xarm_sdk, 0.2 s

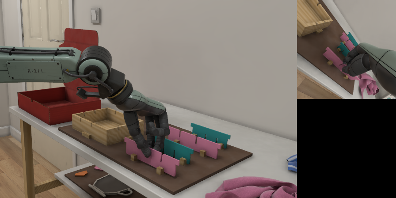R 318 -308 56, -4 -28 -96, 95 -31 5, 0, tips 19 48 149, 31 66 150, 8 66 150, -13 49 77. Camera -360 -644 375, 87 44 -24, 46 -89 3
arm.set_servo_cartesian([317.5, -308.3, 55.9, 176.9, 16.0, 71.1])
arm.set_gripper_position(0)
arm.move_thumb(19.4, 47.6, 148.7)
arm.move_index(31.0, 65.5, 150.2)
arm.move_middle(8.2, 65.9, 149.6)
arm.move_ring(-13.2, 48.8, 77.5)

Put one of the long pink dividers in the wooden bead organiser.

arm.set_servo_cartesian([317.5, -308.3, 70.8, 176.9, 16.0, 71.1])
arm.move_thumb(21.3, 67.6, 141.1)
arm.move_index(28.7, 55.5, 146.5)
arm.move_middle(7.1, 58.6, 145.7)
arm.move_ring(-13.2, 48.8, 74.5)
